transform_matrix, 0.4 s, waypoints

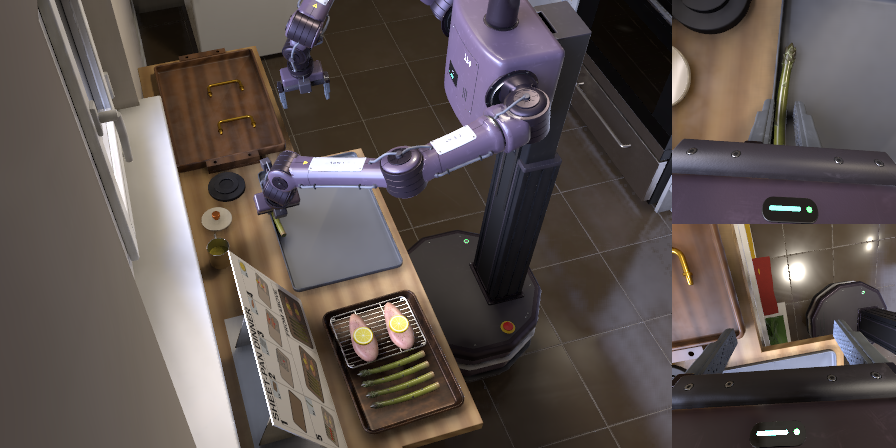R 468 -267 152, -10 -15 -98, -99 5 9, 110. L 625 1 31, 2 -47 -88, -100 -5 0, 21. Base. Camera 803 1324 1592, -16 -61 -78, -96 26 -1
right matrix: -0.037 -0.994 -0.101 0.468 -0.987 0.052 -0.151 -0.267 0.155 0.095 -0.983 0.152; gripper: 0.110
left matrix: 0.041 -0.999 0.019 0.625 -0.881 -0.045 -0.472 0.001 0.472 0.003 -0.882 0.031; gripper: 0.021
base: 0.000 0.000 0.000

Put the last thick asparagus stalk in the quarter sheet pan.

right matrix: -0.037 -0.994 -0.101 0.468 -0.987 0.052 -0.151 -0.266 0.156 0.094 -0.983 0.152
left matrix: 0.041 -0.999 0.021 0.610 -0.880 -0.046 -0.472 0.001 0.473 0.001 -0.881 0.030
